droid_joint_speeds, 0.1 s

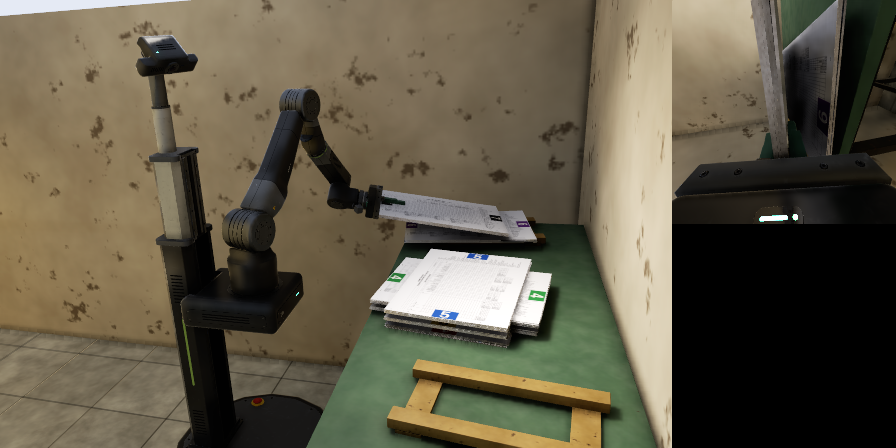R joints -72 49 89 76 -65 -132, 430 462 954, 97 16 -17, -17 -3 -99, 10. Torso joints 433. Base. Camera 777 -1440 1562, -28 90 -33, 96 28 -6

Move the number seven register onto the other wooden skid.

[0.02, -0.15, 0.02, 0.07, 0.13, -0.11, 1.00, 0.000, 0.000, 0.000, 0.00]
